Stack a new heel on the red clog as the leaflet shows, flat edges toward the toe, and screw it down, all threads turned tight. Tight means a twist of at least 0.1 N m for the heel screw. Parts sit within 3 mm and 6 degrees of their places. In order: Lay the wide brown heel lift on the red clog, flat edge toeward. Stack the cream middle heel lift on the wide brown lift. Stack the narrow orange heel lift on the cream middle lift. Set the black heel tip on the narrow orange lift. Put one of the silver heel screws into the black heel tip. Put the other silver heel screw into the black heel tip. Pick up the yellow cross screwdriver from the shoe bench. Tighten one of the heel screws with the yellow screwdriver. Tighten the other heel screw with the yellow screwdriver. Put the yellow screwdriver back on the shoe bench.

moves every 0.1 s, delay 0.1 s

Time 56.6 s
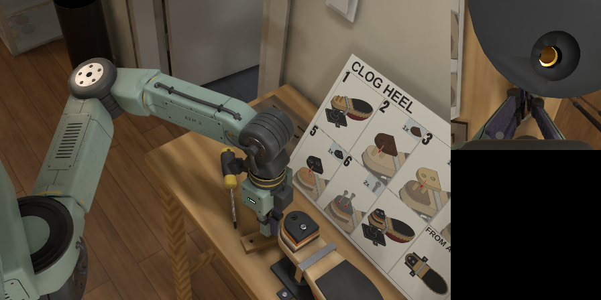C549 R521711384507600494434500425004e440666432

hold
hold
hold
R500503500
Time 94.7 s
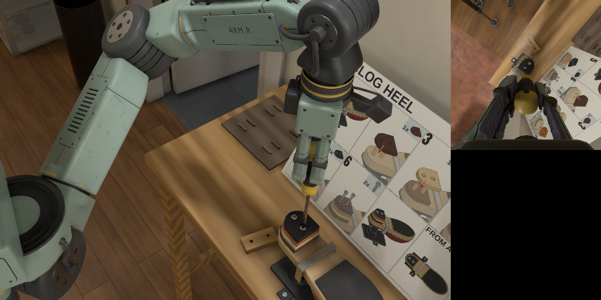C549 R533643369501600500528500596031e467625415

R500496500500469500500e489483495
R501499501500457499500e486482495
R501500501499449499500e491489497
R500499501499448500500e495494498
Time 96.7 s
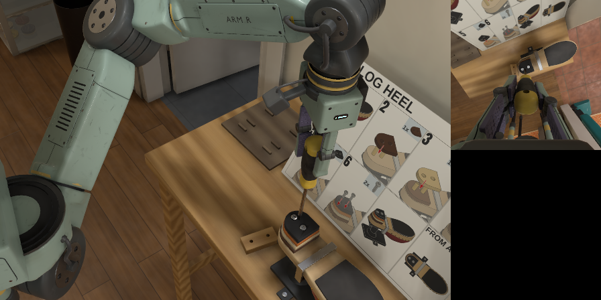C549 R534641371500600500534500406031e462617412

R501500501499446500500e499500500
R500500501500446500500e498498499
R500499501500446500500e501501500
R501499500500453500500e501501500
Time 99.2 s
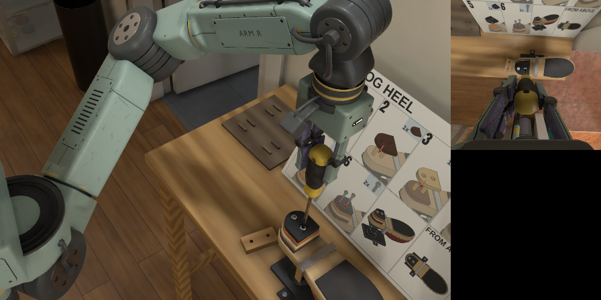C549 R536644369501600500560500420031e470626414

hold
R501503500500515500500e500500500
R501504498500531501500e501501500
R501504498501537501500e502501500
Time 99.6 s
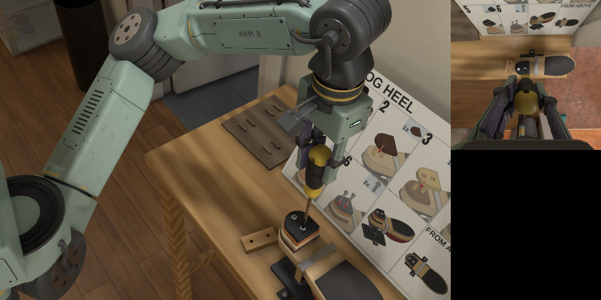C549 R536644369501600500551500414031e470626414

R500504498501534500500e501502501
R500504499500522500500e500502501
hold
hold
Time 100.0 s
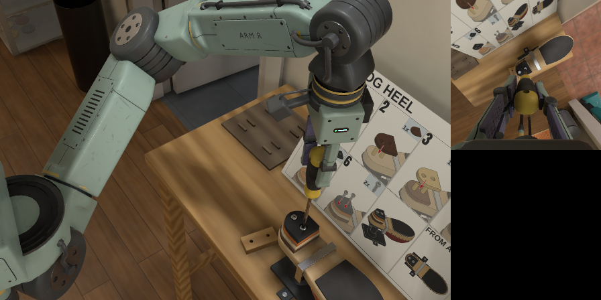C549 R536644368501600500509500400031e470626414

hold
R500504500500515500500e500502501
R500504499500527500500e501502501
R500504499500521501500e501502501
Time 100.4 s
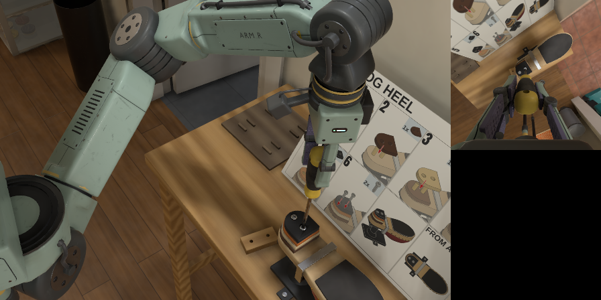C549 R536644368501600500500500400031e470626414

hold
hold
hold
R501497500e498495498
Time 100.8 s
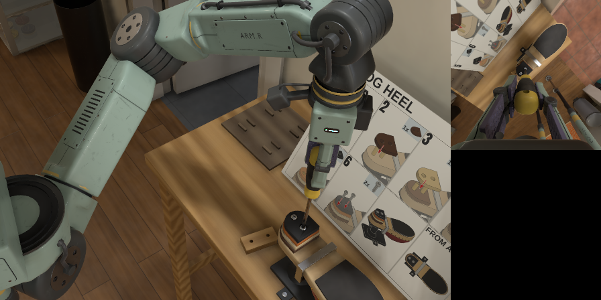C549 R536644368500600500482500402031e471626414

R500491500500498500500e495488495
R498490502500482500500e489484496
R496491504501463499500e484481496
R496498507500451500500e479481497
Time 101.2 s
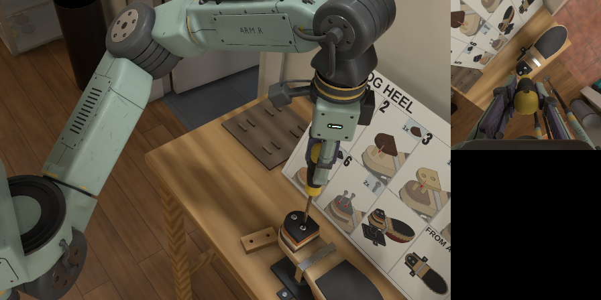C549 R536642368500600500493500400031e468622412

R496500508500446500500e485490500
R495499507500446499500e489495502
R495499506500445500500e491498503
R495498507499445500500e495501503
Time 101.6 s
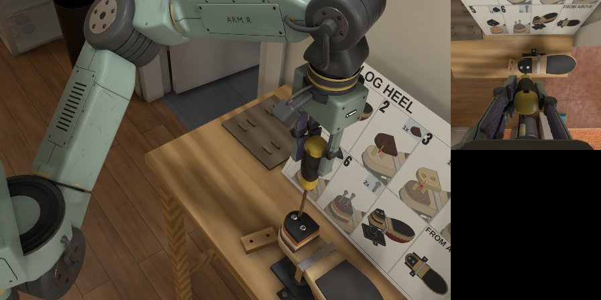C549 R534641371501600500565500424031e462616412

R496499507500445500500e496504504
R495499507500445500500e493499502
R495499507500445500500e493498502
R495498506500449500500e490495500
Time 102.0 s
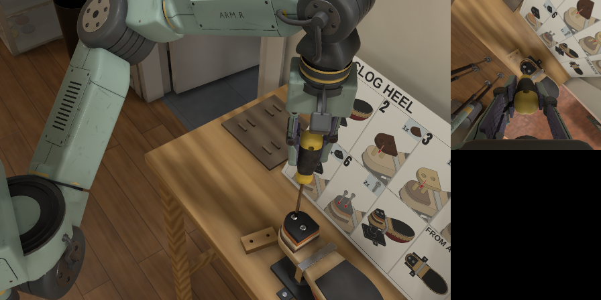C549 R531641374500600500600500497031e459617413

R496499506500455500500e488491498
R498499503500474500500
R500500501500491500500
R500500500500498500500
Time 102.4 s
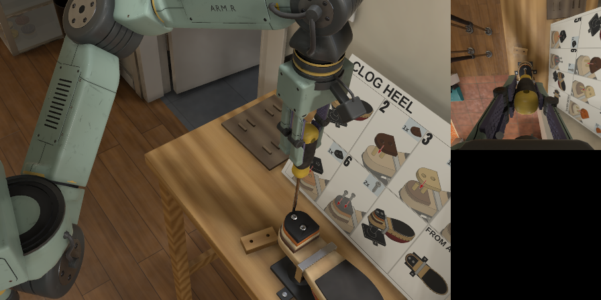C549 R530640376500600500583500555031e455614413

R500500500
hold
R500500500500500500500
R501503498500495500500
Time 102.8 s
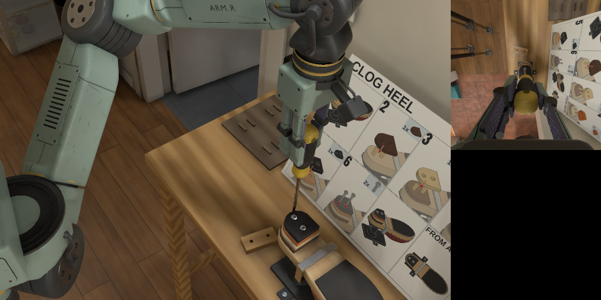C549 R530641376500600500582500557031e455614412

R502505497500491500500e501501500
R501506498500493500500
R501505499
R500504500
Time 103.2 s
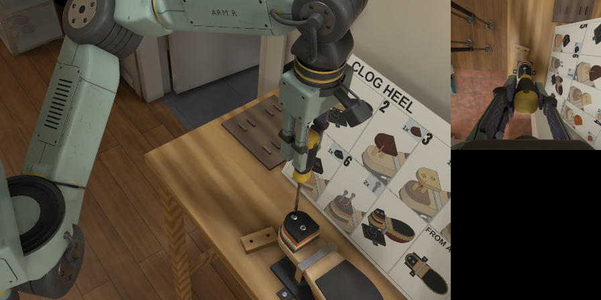C549 R530643375500600500577500564031e455614412

R500504500500502500500
R501504500500512499500
R502503501501524499500
R503503500501539500500
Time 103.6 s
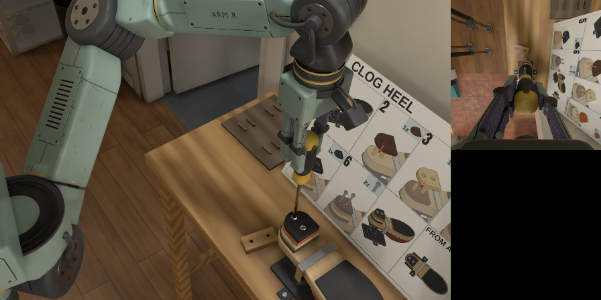C549 R530644375500600500587500550031e457617414

R504502500500551500500e518522508
R504502500500556500500e517521506
R504502499500558500500e512515503
R503502498500556500500e506507501
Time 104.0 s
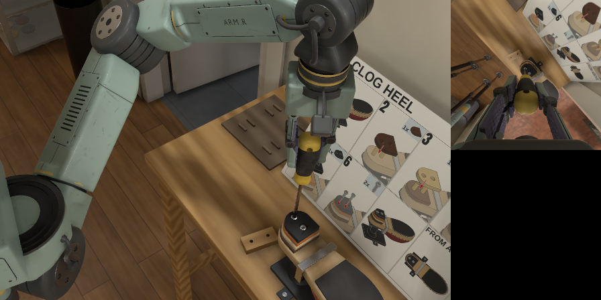C549 R532644375500600500596500472031e464625416

R502502498500557500500e502502500
R501502497500556500500e501501500
R501502497500557500500e502501500
R500502497500557500500e502501500
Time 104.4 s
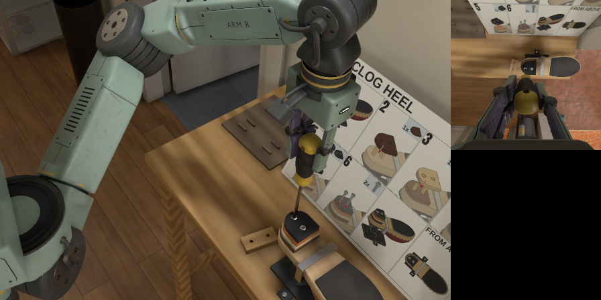C549 R532644374500600500551500414031e465625416

R500502497500557500500e501501500
R499502497501557500500e500500500
R498502497501557500500e499500500
R497502498500557500500e498501501
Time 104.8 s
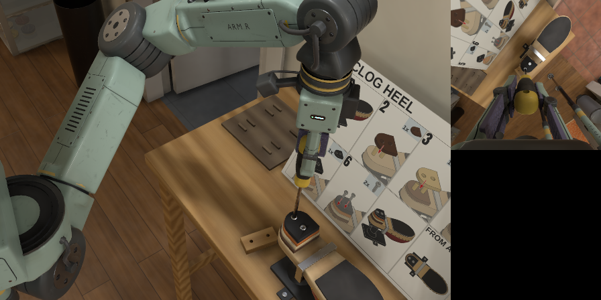C549 R532644372500600500469500405031e465625416

R497502499500558500500e498500501
R497503500501557500500e498501502
R497503500501557500500e498501502
R497503501501558500500e497500501
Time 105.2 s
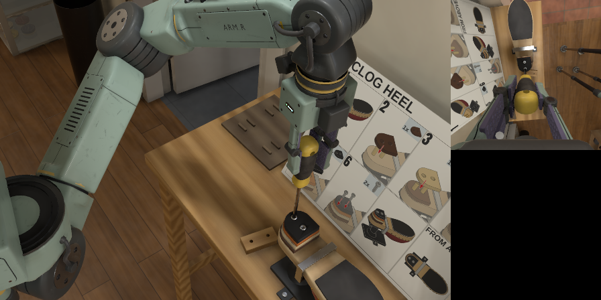C549 R531644372501600500408501461031e465625416

R498502502501558500500e497500501
R498502503501557500500e497501502
R498502503501557500500e497500502
R499503504501557500500e496500502
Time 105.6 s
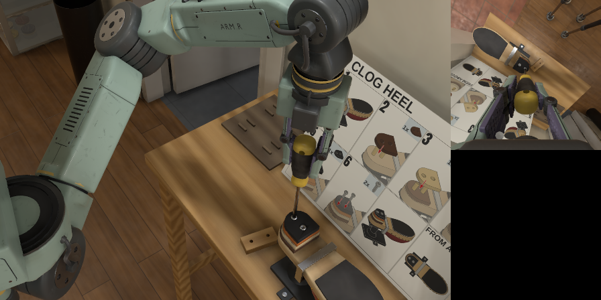C549 R529644372500600500410500544031e464626417

R499503504501558500500e497500501
R500502504501556500500e497500501
R501502504501556500500e498499501
R502502504501558500500e498499501
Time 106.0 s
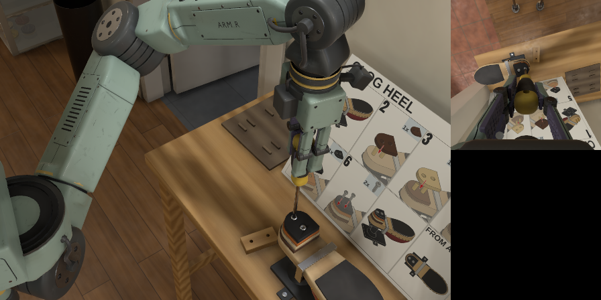C549 R529644374500600500475501597031e463626417

R502502503501554500500e499500500
R502502502501534500500
R501502501501511500500e499500500
hold
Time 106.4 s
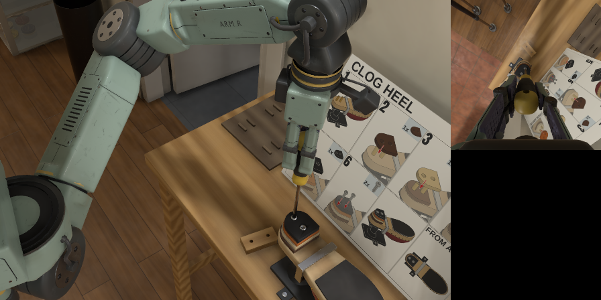C549 R530644374500600500535500594031e463626417

hold
R500498500
R500494499501496500500e496491497
R499494498501476499500e488481494
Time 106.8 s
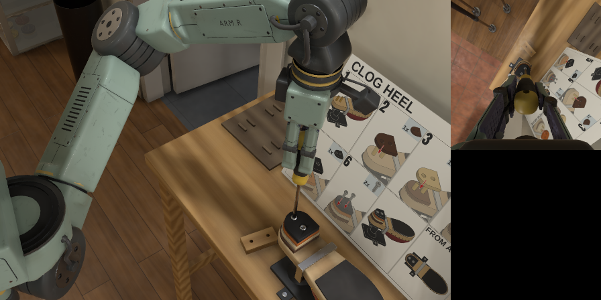C549 R530643374500600500535500594031e463625417

R498496497500454499500e482475492
R499499497499445500500e488484494
R500500497499443500500e498495497
R501500497500443500500e500498498
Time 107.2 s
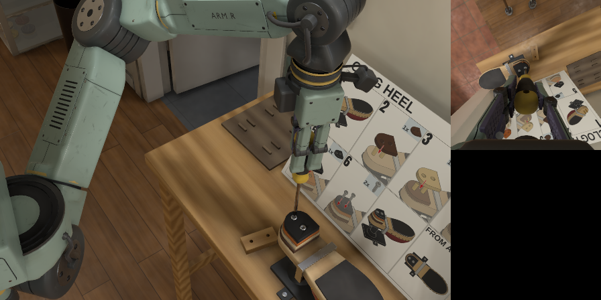C549 R529642373500600500469500595031e457617414

R502500497500442500500e501497498
R502500497500443500500e503500499
R502500498500443499500e505503500
R503500499500443499500e503501499
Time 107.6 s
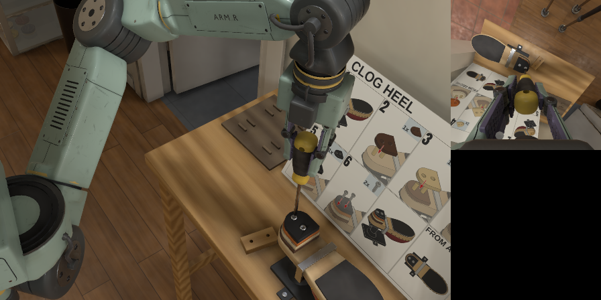C549 R530642372500600500407500538031e458617414

R503500499500443500500e503500499
R503500500500443500500e503499498
R503500501500443500500e503500499
R503500501499443500500e501500499
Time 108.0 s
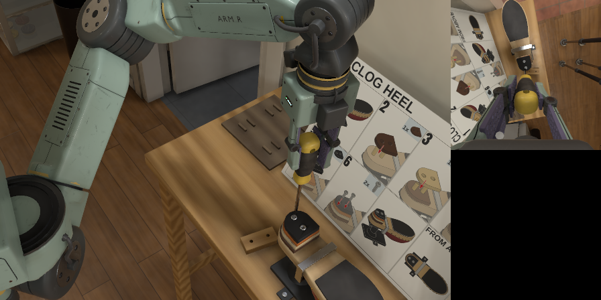C549 R531642372500600501417500444031e460617413

R503500502499443499500e501500500
R502500502500443500500e500500500
R501500502500443500500e501501500
R501500503500442500500e500500500
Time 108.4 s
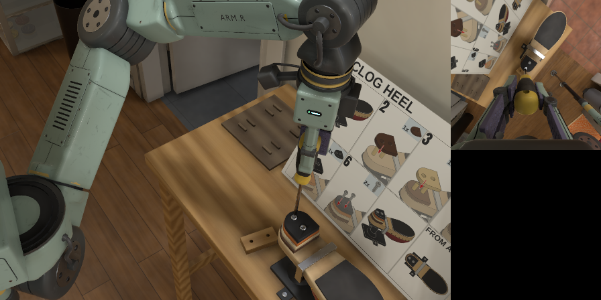C549 R532642373500600500488500401031e460617413

R501500504500442500500e497498500
R499500503500443500500e498499501
R499500503500443500500e500503502
R498500503500444500500e499502502
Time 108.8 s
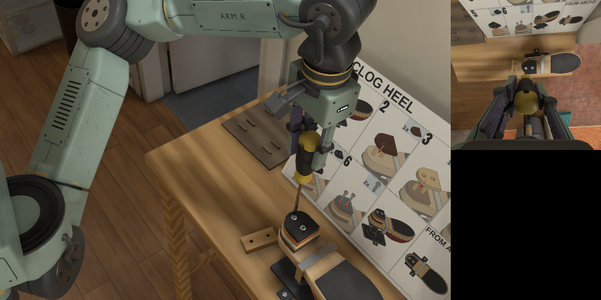C549 R532642374500600500569500427031e459617413

R498500502500447500500e496500501
R498503501500466500500
R500507500500492500500
R501505499500523500500
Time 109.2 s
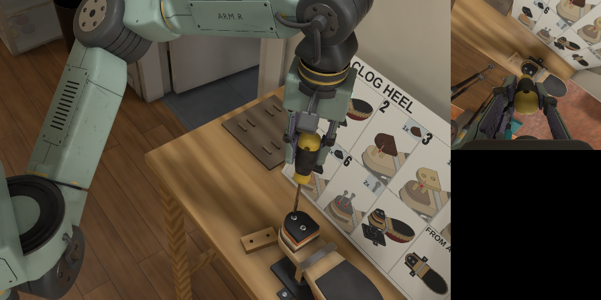C549 R532643375500600500595500469031e458617414

R502503499500546500500e513516506
R502502498500558500500e515518505
R502502498500559500500e515518504
R501502497501560500500e510511502
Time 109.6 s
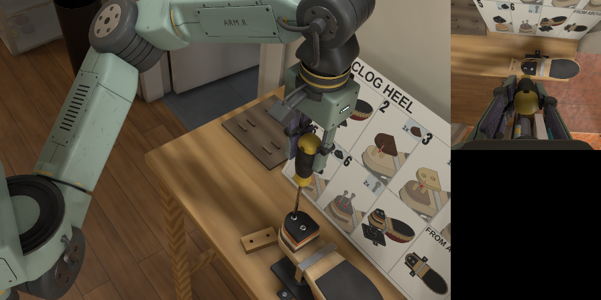C549 R532644374501600500555500417031e462623416

R500502497501560500500e504504500
R500502498501559500500e501501500
R499502498500561500500e501501500
R499502498501561500500e500500500
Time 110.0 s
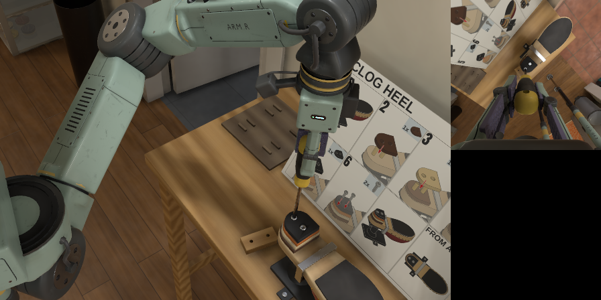C549 R532644372500600499459500409031e465626416

R498502498501559500500e499501501
R498502499501560500500e498500501
R497502500500560500500e497500502
R497502501500560500500e497501502
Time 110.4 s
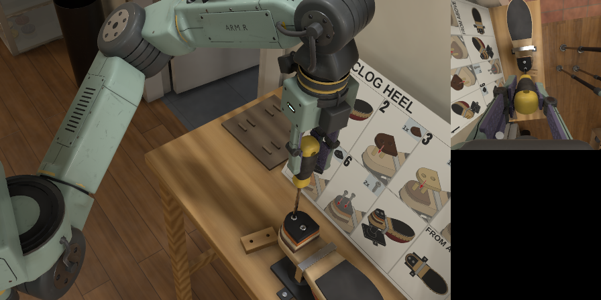C549 R531644372500600500407500463031e465625416

R497502501501560500500e497501502
R498502502501559500500e497501502
R498502503500560500500e496501502
R499502503500560500500e496501502
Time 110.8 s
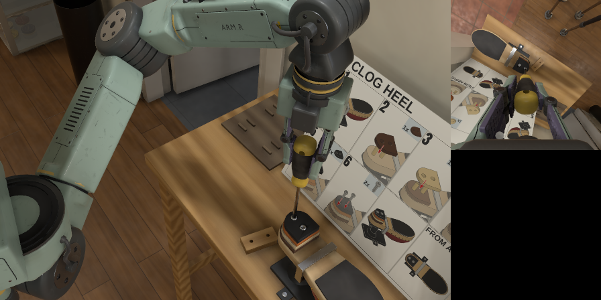C549 R530644372500600500413500549031e464626417

R499502503500561500500e496500502
R500502503500560500500e497501502
R500502504500561500500e497501502
R501502504500560500500e498501501
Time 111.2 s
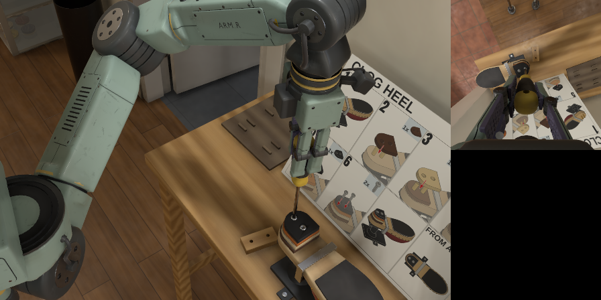C549 R529644373500600500483500599031e463626417

R502502503500556500500e499501501
R502502502501536500500
Re500500500
hold
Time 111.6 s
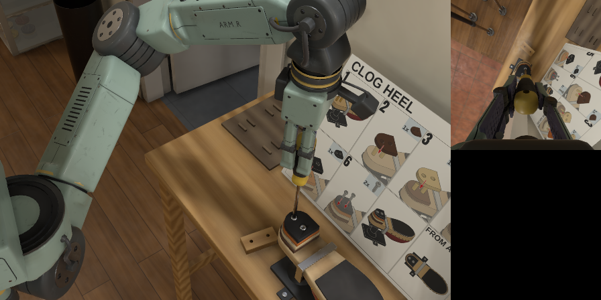C549 R529644374500600500546500589031e463626418

R500502500500501500500
hold
hold
R501498500
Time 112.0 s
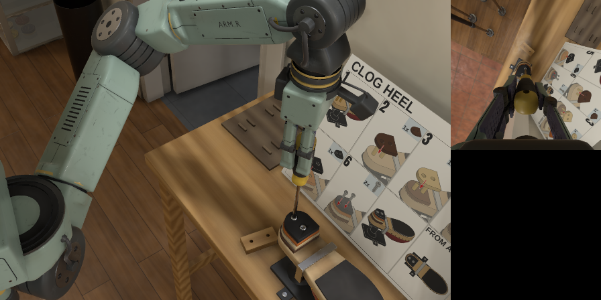C549 R529644374500600500546500589031e462626417

R500494500500496500500e496491497
R499494499500476500500e488481494
R498497497500455499500e483477492
R499499497500445499500e490486495
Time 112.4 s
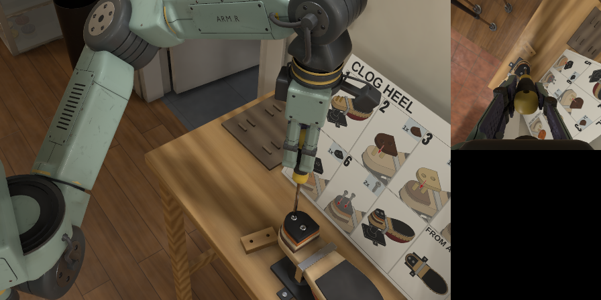C549 R529642374500600500523500597031e460622416

R500499497500442500500e497494497
R501500497499444500500e499495497
R502500497500442500500e500497498
R502500497500442500500e503501499
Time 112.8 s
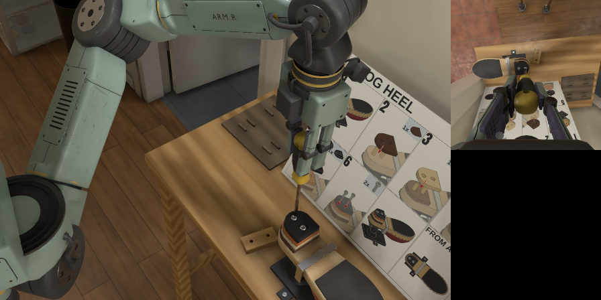C549 R529642373500600500441500581031e457617414

R502500498500443500500e503501499
R503500499500443500500e503501499
R503500499500442499500e504501500
R503500499500443499500e502500500
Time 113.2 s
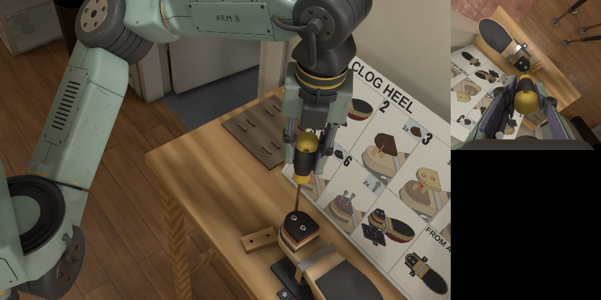C549 R531642372500600500400500506031e459617413

R503500500500444500500e503500499
R503500501499443500500e502499498
R503500502500443500500e501500499
R502499502500443500500e501500500
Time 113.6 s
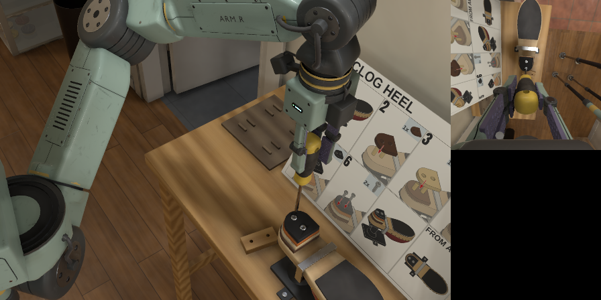C549 R532642372500600500438500421031e460617413

R502500502500443500500e501502501
R501500503500442500500e499501501
R500500504500443500500e496498500
R500500504500444499500e497499501
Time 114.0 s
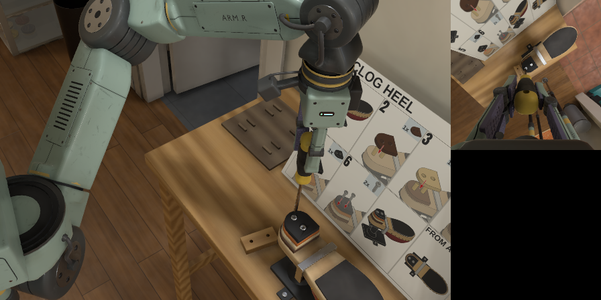C549 R533642374500600500521500402031e459617413

R499500503500443499500e498501501
R498500502500442500500e499502502
R498501502499448500500e498501501
R499504501500468500500
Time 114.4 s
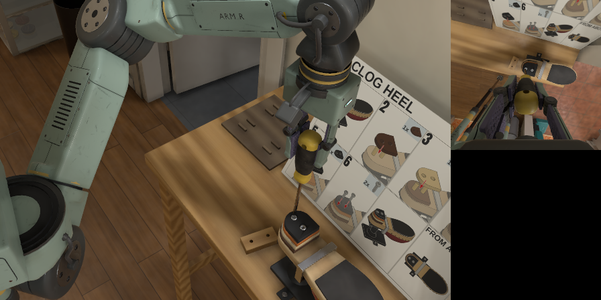C549 R532643375500600500587500450031e458617414

R500507501500492500500
R501505499500522500500
R502502499500546500500e514516506
R502502498501556500500e515517505
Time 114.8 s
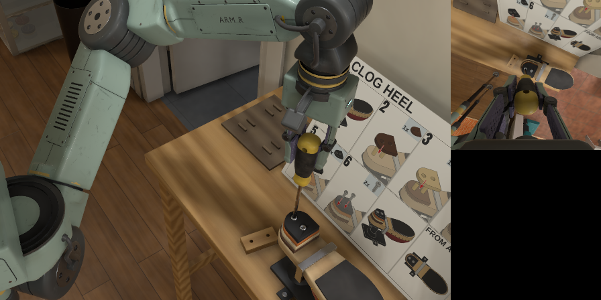C549 R532644374500600500573500431031e461621415

R501502497501559500500e515517504
R501502497501557500500e509511502
R500502498500557500500e504504500
R499502498500559500500e501502500
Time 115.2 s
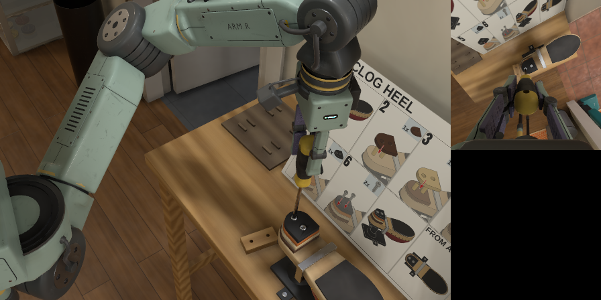C549 R532644373500600500505500400031e465625416

R499503498501559500500e500501500
R499502498501559500500e500500500
R498502498501559500500e499500501
R498502499501559500500e498500501
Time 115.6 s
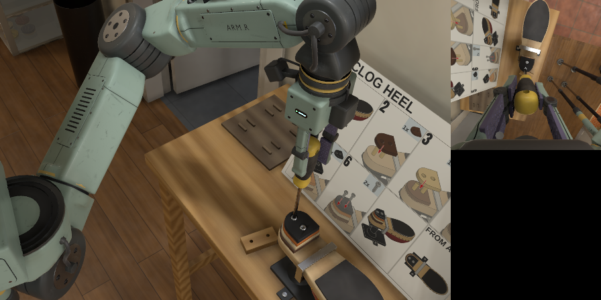C549 R532644372500600499427500432031e465626416

R497502500501559500500e498501502
R497503501501559500500e497501502
R497503501501558500500e496501502
R498502502500559500500e496501502
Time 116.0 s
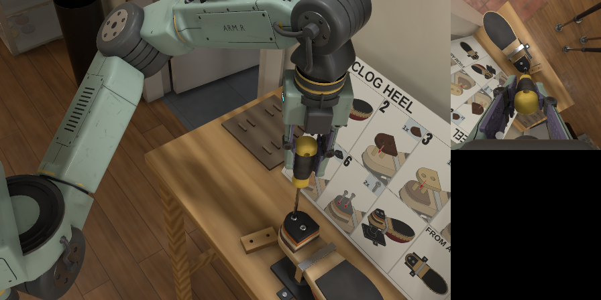C549 R530644372500600500401500512031e465626417

R499502503500559500500e496500502
R499502503500560500500e496501502
R499502503501558499500e497501502
R500503503500558499500e497501502
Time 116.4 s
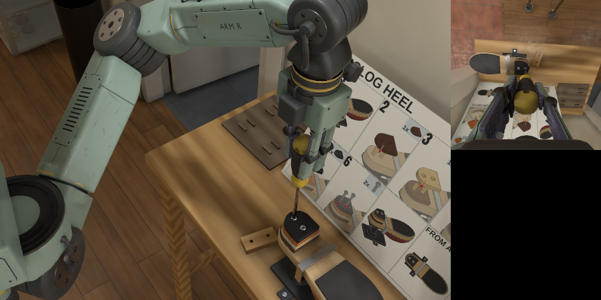C549 R529644373500600500456500590031e463626417

R501502504500557500500e497501502
R501502503500559500500e498501501
R502502503500555500500e499501501
R501502502500534500500
